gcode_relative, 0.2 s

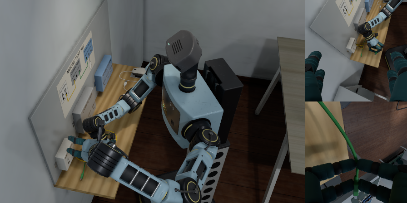R 381 42 78, -27 56 -78, -70 44 56, 0, tips 19 -7 109, 19 8 108, -19 9 109, -19 -9 108. L 475 229 509, 7 -74 -67, -94 17 -29, 112, tips 19 66 131, 19 -66 131, -19 -66 131, -19 66 131. Base. Camera 505 857 1338, -24 -66 -72, -95 31 3

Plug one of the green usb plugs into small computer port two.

T1 G91 G1 X-12.4 Y-2.2 Z12.9 A6.0 B4.0 C-3.7 S0.0
